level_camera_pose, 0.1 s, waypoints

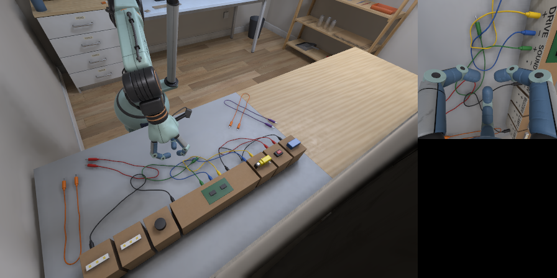R -83 525 359, 23 96 -12, 10 -14 -98, 25, tips 0 -20 132, 17 10 133, -17 10 132. Base. Camera 636, 5 78 63, 100 -6 0
R479631340523596488510486402025t500500500i500500500m500500500 B500500500

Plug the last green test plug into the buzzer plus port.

R478631340523597489510486401025t500499500i499500500
